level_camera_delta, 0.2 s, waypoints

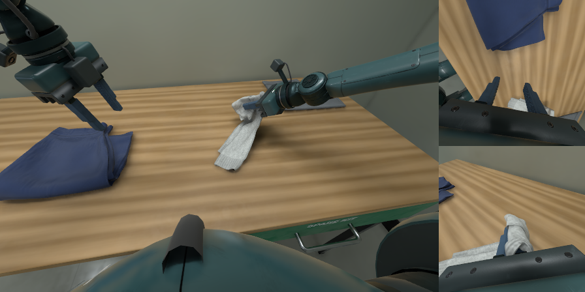R 96 304 488, -64 54 54, 58 -12 81, 3. L -239 206 292, 13 98 12, 27 -15 95, 50. Base. Head -9 46. Camera 1191, 0 72 70, 100 0 0

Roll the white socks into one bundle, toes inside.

R505500505480519517497 L500500500 B500500500 E500499
